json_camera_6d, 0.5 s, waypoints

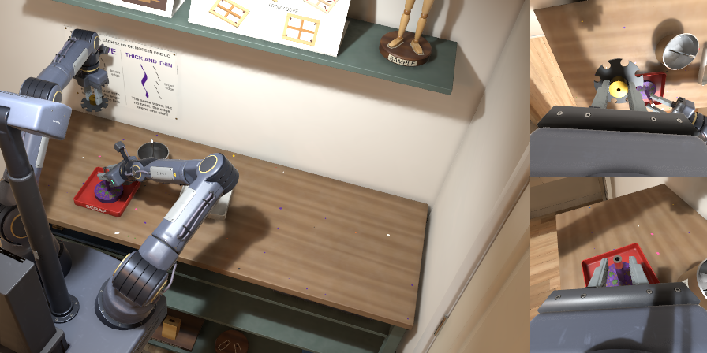R -526 -13 1928, -74 4 68, 54 -57 62, 36. L -572 -261 1943, -9 69 72, 87 40 -28, 31. Base. Camera 1520, 8 -69 -72
{"right": {"position": [-0.526, -0.013, 1.928], "rotation": [-0.407, -0.822, -0.398, 0.541, -0.568, 0.620], "gripper": 0.036}, "left": {"position": [-0.572, -0.261, 1.943], "rotation": [0.479, -0.603, 0.638, 0.873, 0.400, -0.278], "gripper": 0.031}, "base": [0.000, 0.000, 0.000]}

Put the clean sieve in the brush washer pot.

{"right": {"position": [-0.449, -0.028, 1.881], "rotation": [-0.361, -0.864, -0.350, 0.651, -0.502, 0.569], "gripper": 0.050}, "left": {"position": [-0.572, -0.261, 1.943], "rotation": [0.479, -0.604, 0.637, 0.873, 0.400, -0.277], "gripper": 0.000}, "base": [0.000, 0.000, 0.000]}
